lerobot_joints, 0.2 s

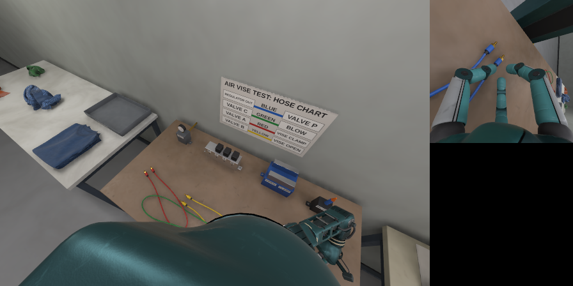R joints 40 31 47 -39 -101 -145, 256 -262 64, -69 42 -59, 19 89 40, 22, tips 0 -19 152, 17 10 153, -17 10 153. Torso joints 815. Base. Camera 94 38 842, 52 30 -80, 51 -86 0
{"j1.pos": 40.3, "j2.pos": 31.4, "j3.pos": 47.2, "j4.pos": -38.7, "j5.pos": -100.6, "j6.pos": -145.3, "grip.pos": 15, "thumb_x.pos": 0.0, "thumb_y.pos": -19.4, "thumb_z.pos": 152.5, "index_x.pos": 16.6, "index_y.pos": 9.6, "index_z.pos": 152.6, "middle_x.pos": -16.7, "middle_y.pos": 9.6, "middle_z.pos": 152.6, "t1.pos": 814.8, "forward.pos": 0.0, "left.pos": 0.0, "turn_left.pos": 0.0}

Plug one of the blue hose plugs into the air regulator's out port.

{"j1.pos": 40.4, "j2.pos": 28.8, "j3.pos": 48.0, "j4.pos": -38.9, "j5.pos": -99.7, "j6.pos": -144.7, "grip.pos": 15, "thumb_x.pos": 0.0, "thumb_y.pos": -19.7, "thumb_z.pos": 152.6, "index_x.pos": 16.7, "index_y.pos": 10.1, "index_z.pos": 152.7, "middle_x.pos": -16.7, "middle_y.pos": 10.1, "middle_z.pos": 152.7, "t1.pos": 814.8, "forward.pos": -0.1, "left.pos": 0.0, "turn_left.pos": 0.0}
